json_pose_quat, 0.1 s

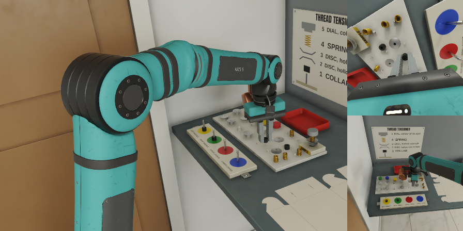R 662 354 46, 0 0 -100, -99 16 0, 15. Camera 163 -444 600, 24 87 -43, 94 -32 -14
{"arm": {"position": [0.662, 0.354, 0.046], "rotation": [0.000, -0.649, 0.760, 0.000], "gripper": 0.015}}

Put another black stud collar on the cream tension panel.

{"arm": {"position": [0.617, 0.372, 0.076], "gripper": 0.009}}
